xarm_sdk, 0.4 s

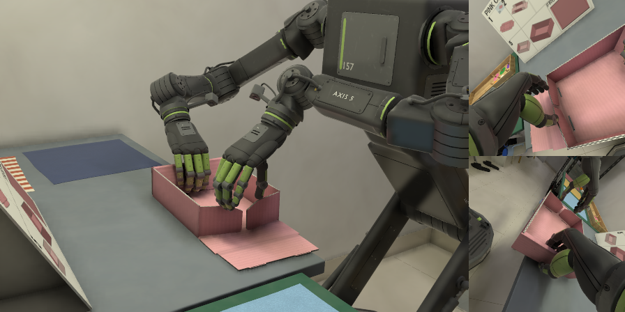R 444 -136 19, 0 8 -100, 8 99 8, 27, tips 15 29 124, 21 70 125, 4 71 125, -13 70 122, -28 68 109. L 470 85 72, 1 -1 -100, -100 -2 -1, 62, tips 15 -9 124, 21 -85 125, 4 -87 125, -12 -89 121, -27 -91 109. Base. Camera 981 828 438, -53 -79 -31, -84 54 3
right.set_servo_cartesian([443.9, -135.9, 19.1, 175.4, -0.1, 175.3])
right.set_gripper_position(237)
right.move_thumb(15.0, 28.7, 124.0)
right.move_index(21.1, 69.8, 124.7)
right.move_middle(4.2, 70.9, 124.9)
right.move_ring(-12.6, 69.7, 121.7)
right.move_little(-27.7, 68.0, 109.4)
left.set_servo_cartesian([470.5, 85.2, 72.3, -179.5, -0.4, -88.7])
left.set_gripper_position(550)
left.move_thumb(14.8, -8.8, 124.4)
left.move_index(20.8, -84.9, 125.1)
left.move_middle(4.5, -86.9, 125.3)
left.move_ring(-12.0, -88.6, 121.4)
left.move_little(-27.2, -90.6, 108.6)
base.move(0.0, 0.0, 0.0)

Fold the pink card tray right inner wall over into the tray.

right.set_servo_cartesian([443.9, -135.8, 18.6, 175.3, -0.2, 175.3])
right.set_gripper_position(44)
right.move_thumb(19.2, 67.0, 106.0)
right.move_index(20.7, 49.0, 118.4)
right.move_middle(4.0, 57.8, 120.9)
right.move_ring(-12.6, 62.7, 119.5)
right.move_little(-27.4, 66.3, 109.4)
left.set_servo_cartesian([469.5, 85.2, 67.7, -179.9, -0.3, -88.7])
left.set_gripper_position(577)
left.move_thumb(15.2, -7.2, 124.6)
left.move_index(21.4, -86.6, 125.3)
left.move_middle(4.5, -86.3, 125.4)
left.move_ring(-12.1, -88.4, 121.4)
base.move(-0.1, 0.1, 0.0)
